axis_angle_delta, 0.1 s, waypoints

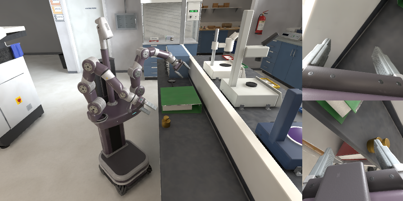R 370 59 918, 63 52 -58, 70 -8 71, 94. L 225 635 1014, 52 50 -69, -15 -74 -65, 94. Camera 1100 -621 1536, -64 60 -48, 69 72 -2

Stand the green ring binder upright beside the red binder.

right position: -0.8 1.4 1.6; rotation: -0.65 -0.05 0.76 5.9; gripper: 9.3
left position: 0.0 0.0 0.0; rotation: -0.21 -0.20 -0.96 0.5
